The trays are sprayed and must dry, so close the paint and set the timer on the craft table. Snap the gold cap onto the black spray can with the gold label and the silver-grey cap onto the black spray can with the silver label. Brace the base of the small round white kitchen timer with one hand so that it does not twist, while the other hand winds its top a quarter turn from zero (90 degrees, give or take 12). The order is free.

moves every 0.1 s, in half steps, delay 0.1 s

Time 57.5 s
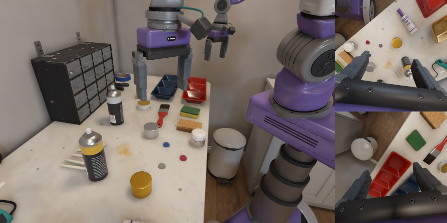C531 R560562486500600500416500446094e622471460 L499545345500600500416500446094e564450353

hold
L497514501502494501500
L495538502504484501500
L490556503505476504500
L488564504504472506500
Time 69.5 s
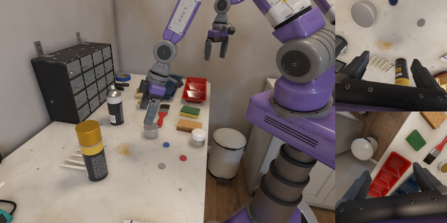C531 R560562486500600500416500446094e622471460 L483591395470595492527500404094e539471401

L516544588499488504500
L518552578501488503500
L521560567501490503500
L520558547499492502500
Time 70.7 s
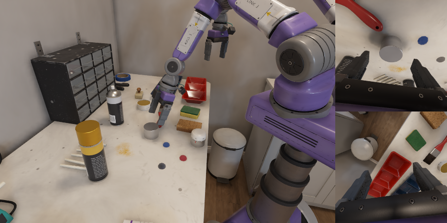C531 R560562486500600500416500446094e622471460 L490611421468594486540500408094e547491429

L480552490
L480558490
L483552493
L487540495
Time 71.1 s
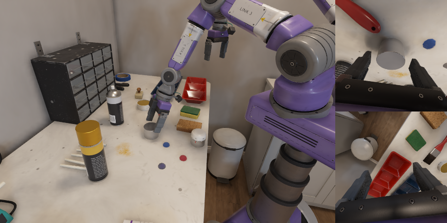C531 R560562486500600500416500446094e622471460 L486621419469594486540500408086e541500429

L489528496
L493520497
hold
hold
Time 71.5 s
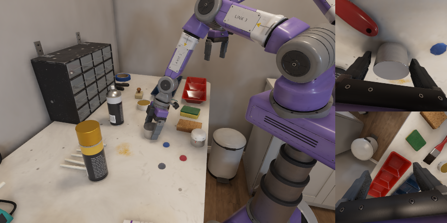C531 R560562486500600500416500446094e622471460 L484628419469594486540500408086e537507428

hold
hold
L500500500500500500460
L500500500500500500460
L500500500500500500460
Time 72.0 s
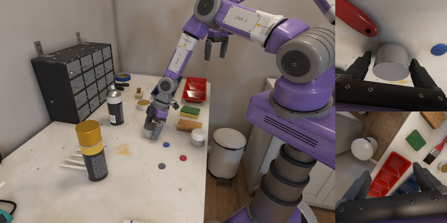C531 R560562486500600500416500446094e622471460 L484629419468594486540500408086e537507428

L500500500500500500460
L500500500500500500490
L500500500500500500490
L500500500500500500490
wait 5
L498496499
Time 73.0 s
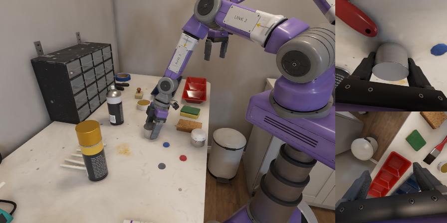C531 R560562486500600500416500446094e622471460 L484629419468594486540500408068e537507428

L496474500
L495446502
L493422506500508500500
L490406509500520500500
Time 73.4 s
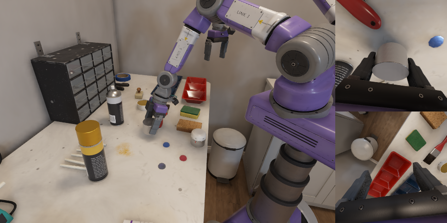C531 R560562486500600500416500446094e622471460 L483620419468594487539500408068e538502427

L485402509498528499500
L478402511498530499500
L469404518501530498500
L462406524500532500500
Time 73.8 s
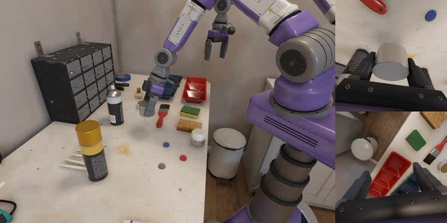C531 R560562486500600500416500446094e622471460 L479599421466594493519500402068e542485420

L453414526500532500500
L445420530500532500500
L435430534500532500500
L430438541500532500500
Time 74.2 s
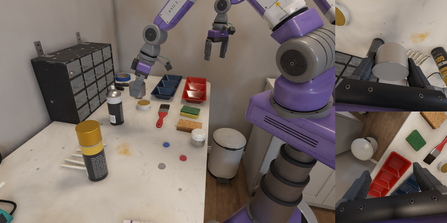C531 R560562486500600500416500446094e622471460 L468580428466594502494500400068e542475410

L424446545500532500500
L419456545500532500500
L417478546502532501500
L419498545502530501500
